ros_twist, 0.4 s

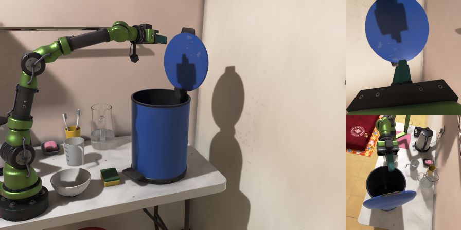R 491 -313 573, 91 -37 -20, 35 93 -14, 0. Camera -753 -859 747, 87 35 -34, 38 -92 4

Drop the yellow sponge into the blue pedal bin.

twist: {linear: {x: -0.171, y: 0.136, z: -0.126}, angular: {x: -0.08, y: 0.60, z: 0.37}}
gripper: {position: 0.000}
